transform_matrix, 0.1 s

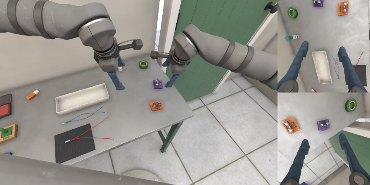R 565 -53 145, 35 12 -93, 91 21 37, 90. L 462 144 216, 30 -7 -95, -94 -16 -29, 90. Camera 93 11 618, 59 9 -80, 15 -99 0
right matrix: -0.240 0.905 0.351 0.565 0.970 0.210 0.122 -0.053 0.037 0.369 -0.928 0.145; gripper: 0.090
left matrix: 0.137 -0.944 0.301 0.462 -0.984 -0.164 -0.067 0.144 0.113 -0.287 -0.951 0.216; gripper: 0.090

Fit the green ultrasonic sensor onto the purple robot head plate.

done
